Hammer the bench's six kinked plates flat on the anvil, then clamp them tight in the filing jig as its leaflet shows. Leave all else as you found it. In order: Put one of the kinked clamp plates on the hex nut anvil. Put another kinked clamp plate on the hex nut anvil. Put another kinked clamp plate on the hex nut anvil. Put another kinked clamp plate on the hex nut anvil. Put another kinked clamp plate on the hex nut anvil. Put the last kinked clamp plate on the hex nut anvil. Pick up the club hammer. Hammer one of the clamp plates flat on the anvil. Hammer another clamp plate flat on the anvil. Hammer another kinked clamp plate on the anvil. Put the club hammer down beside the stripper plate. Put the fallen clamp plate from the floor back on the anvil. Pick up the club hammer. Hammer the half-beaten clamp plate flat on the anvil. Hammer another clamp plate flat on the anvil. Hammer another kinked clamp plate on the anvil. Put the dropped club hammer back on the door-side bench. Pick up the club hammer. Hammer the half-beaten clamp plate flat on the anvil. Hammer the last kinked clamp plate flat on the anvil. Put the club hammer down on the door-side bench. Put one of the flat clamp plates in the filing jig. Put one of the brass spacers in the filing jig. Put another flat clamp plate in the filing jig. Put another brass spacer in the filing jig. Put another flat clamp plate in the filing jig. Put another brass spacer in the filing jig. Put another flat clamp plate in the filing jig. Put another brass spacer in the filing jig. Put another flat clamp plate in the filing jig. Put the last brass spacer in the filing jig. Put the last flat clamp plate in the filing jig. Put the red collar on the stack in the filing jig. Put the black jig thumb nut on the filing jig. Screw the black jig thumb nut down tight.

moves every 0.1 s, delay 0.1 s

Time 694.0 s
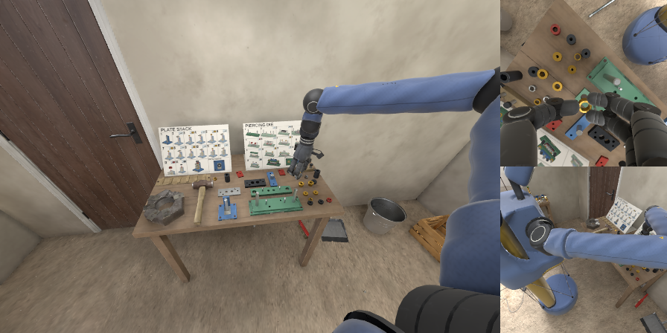C538 R552636407500600499428499431009t500482658i515514660m485514660e640521352 E486538

R442499479499506501500e468496523
R443500479499506501500e466498523
R442499480500506501500e464499523
R442499480500506501500e461499523
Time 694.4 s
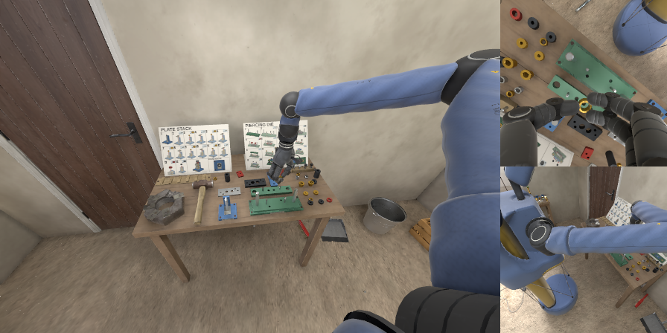C538 R531636400499600499423499437009t500482658i515514660m485514660e625518363 E486538

R442499480500505501500e458501523
R443499480500505501500e457499521
R442500479500505501500
R442500479499505501500
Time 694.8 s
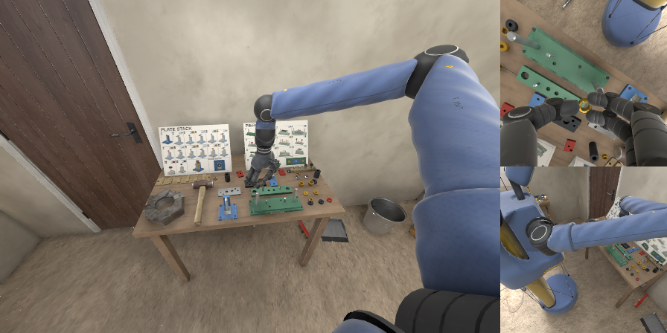C538 R508637392499600499418499443009t500482658i515514660m485514660e605517372 E486538

R443500480499504501500e452501517
R445500481500504500500
R448500481500503500500t500503500i500495498
R456503483500502501500
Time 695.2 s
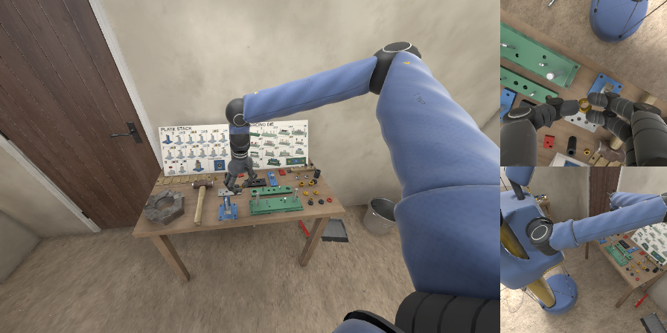C538 R482637383499600499414499449009t500482658i515514660m485514660e584516379 E486538

R467507488500502501500
R481511493
R491514496e492509504
R498509498t500505498m500495497
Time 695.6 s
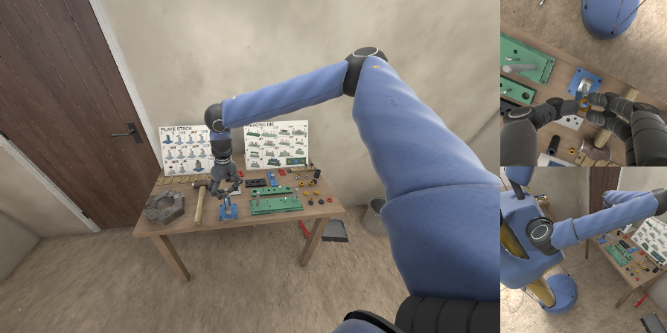C538 R473642380499600499413498450009t500482659i515514660m485514660e575520381 E486538

hold
hold
hold
R499499499
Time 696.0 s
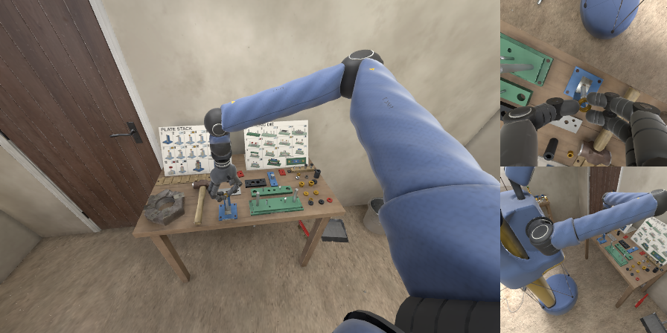C538 R473643380498600499413498450009t500482659i515514660m485514660e575520381 E486538

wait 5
R500500498
hold
hold
hold
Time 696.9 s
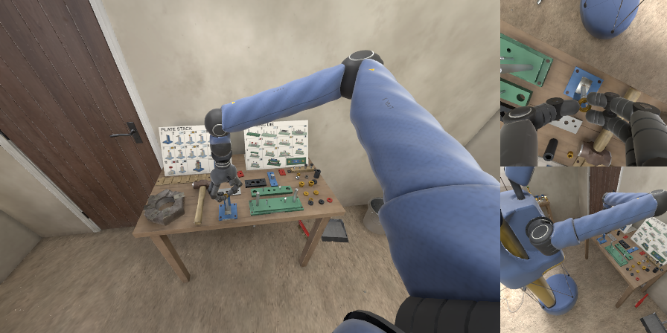C538 R473644380498600499413498450009t500482659i515514660m485514660e575520381 E486538

R499501499
R499505500
R499509500
R500511499501500500500
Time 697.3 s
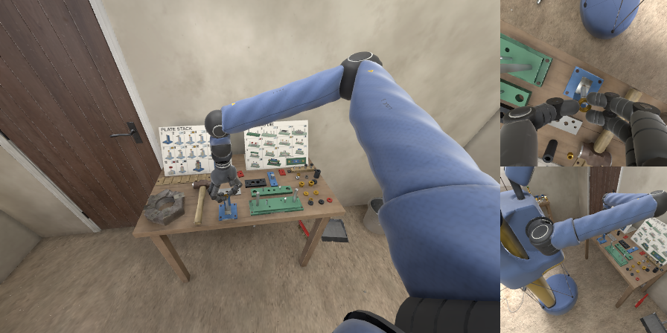C538 R473646380498600499413498450009t500482659i515514660m485514660e575522382 E486538

R500511499
R500512499
R499520499
R500531500
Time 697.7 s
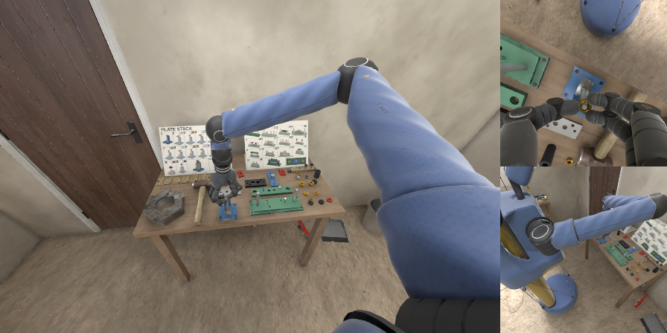C538 R473652380498600500413498450009t500482658i515514660m485513658e574526383 E486538

R500536500m500497500e496524505
R499532500t500504498e495520504
R499520499i500496499m500499501
R499510499i500496498
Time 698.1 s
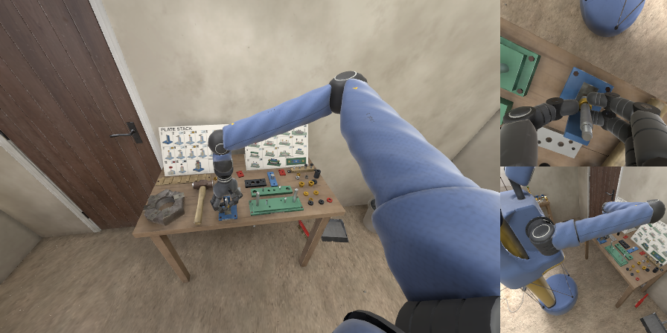C538 R473665380499600499413498450009t500482659i515514660m485513659e572534385 E486538

R499505499t500505497m500498500
R499503500i500495498
R499502500
hold
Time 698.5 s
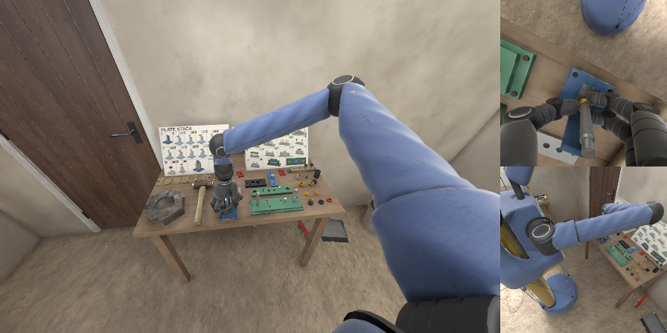C538 R473667380498600499413498450009t500482659i515514660m485513659e572536385 E486538

hold
hold
R499499499
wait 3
Rt500503498i500497499m500499500
Rt500501500i500499500
Rt500499500i500501500m500501500
Rt500498500i500503500m500503500
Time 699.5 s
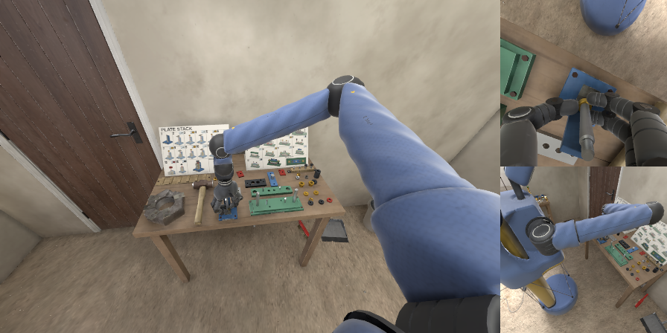C538 R473667380498600500413498450010t500481660i515514661m485513659e572536385 E486538

Rt500496499i500504499m500504500
Rt500494499i500508499m500508500
Rt500489500i500513499m500513500
Rt500492500i500510500m500510501
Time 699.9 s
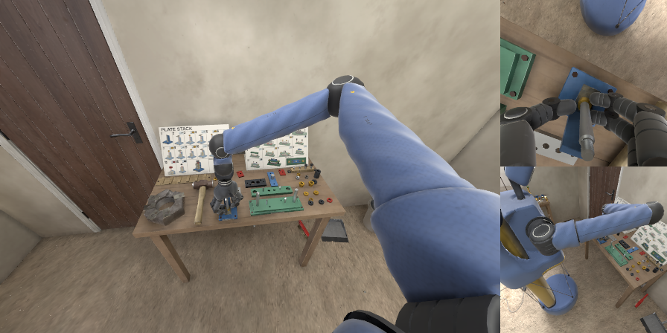C538 R473667380498600499413498450029t500472659i515525660m485523659e572536385 E486538

Rt500497500
Ri500501501
hold
Rm500501500
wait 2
R500493499
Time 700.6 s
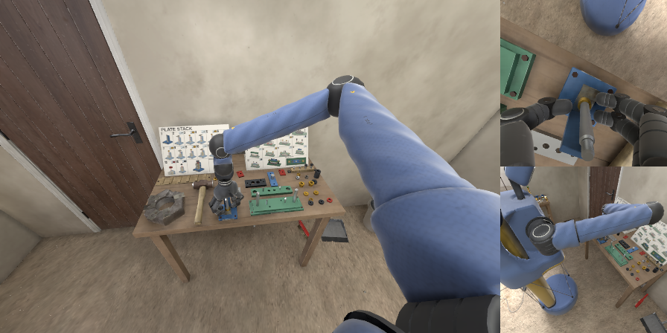C538 R473667380498600499413498450034t500471659i515528661m485527660e572536385 E486538

R500479499
R499462500
R499449499e508470494
R498445498e504465492
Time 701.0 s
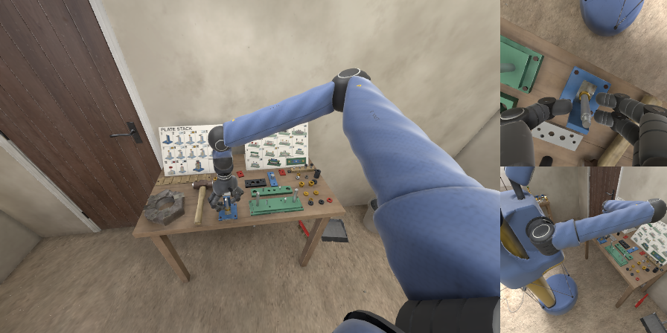C538 R473654380498600500413498450034t500471659i515528661m485527660e574528383 E486538

R493447498500498500500
R486459497499492499500
R476475496499479499500
R468490494500467499500e467489501
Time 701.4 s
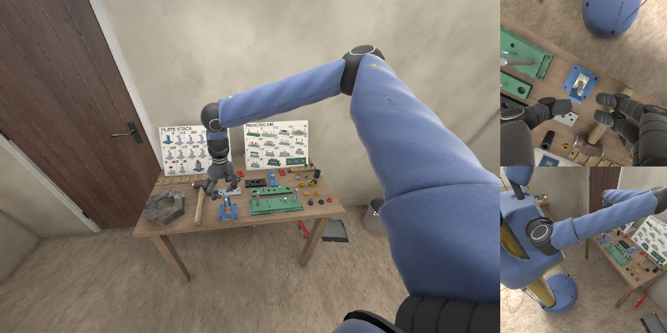C538 R467637380498600499421498439034t500471659i515528661m485528660e571516381 E486538

R464498493500459500500e461489500
R464499493500456500500
R466499493500455500500
R468499493500455500500
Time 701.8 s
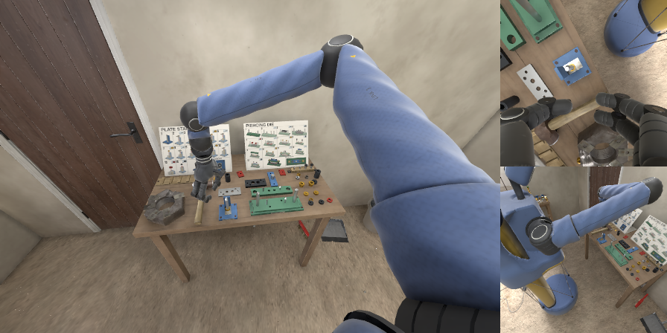C538 R453636377500600498472498404034t500471659i515528661m485528660e555512380 E486538

R469500494500454501500e466491496
R470501494500454501500e466488494
R471500494501454501500
R471500493501455501500
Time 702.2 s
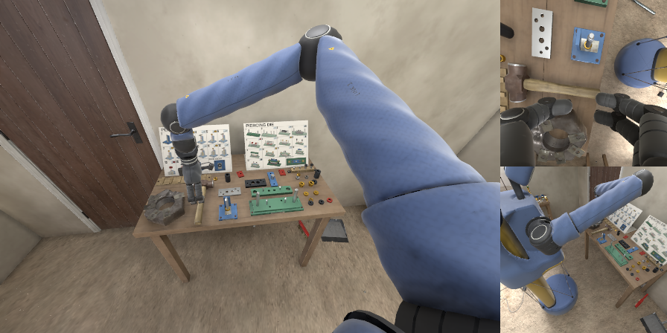C538 R441637375501600498537498407034t500471659i515528661m485528660e539507378 E486538

R471499494501455501500
R471500494500454500500e465488489
R471500494500454500500e464487487
R469499494501454501500e464488486
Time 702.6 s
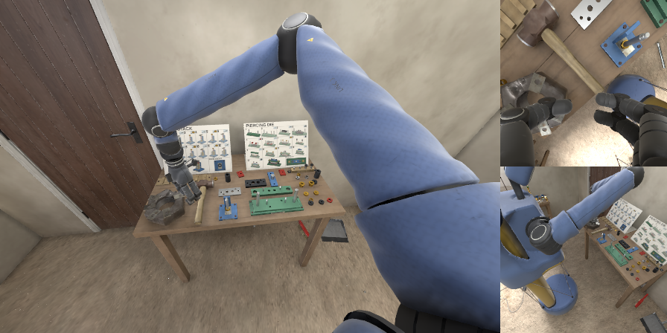C538 R428637373502600499590497457034t500471659i515528661m485528660e525501373 E486538

R468500493501454501500e464489485
R466500493500455501500e462490484
R465500493500457500500
R465500494501460501500
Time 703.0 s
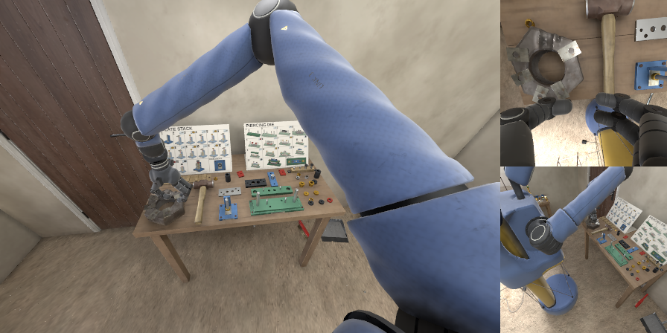C538 R416638371503600500599498513034t500471659i515528661m485528660e509496366 E486538

R471503494501468501500
R478507495500477501500
R485514497500488501500
R491519497500495501500
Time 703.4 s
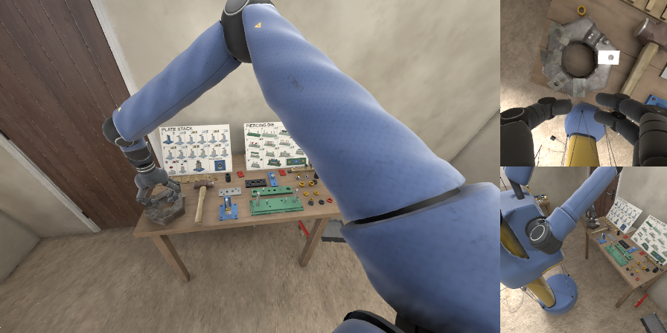C538 R406642370502600501589498546034t500471659i515528661m485528660e498497362 E486538

R496520498
R499515499
R500507499
R500501498
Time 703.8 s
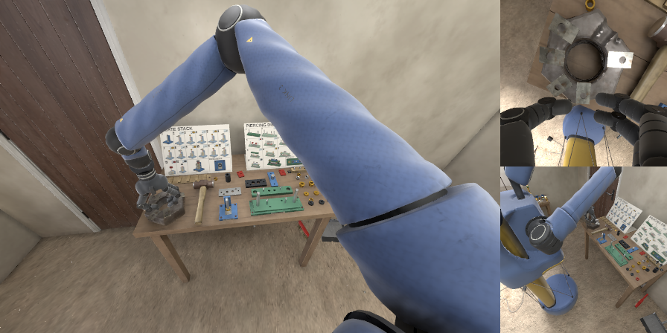C538 R405648369501600500588499547034t500471659i515528661m485528660e496501363 E486538

hold
hold
hold
R500508500
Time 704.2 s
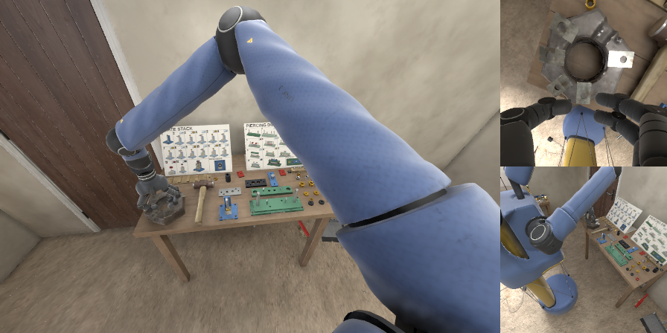C538 R405648369501600501588499547034t500471659i515528661m485528660e496501363 E486538

R500517500e497520507
R500522499e499531512
R500521499e499528510
R501517499501501500500e498519506
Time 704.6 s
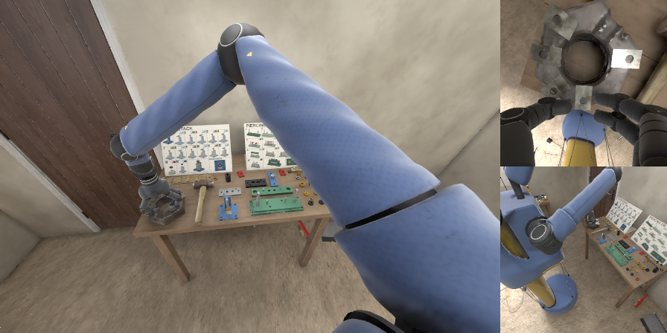C538 R405656369502600500588499547034t500471659i515528661m485528660e496510366 E486538

R500511499
hold
R500501499
hold
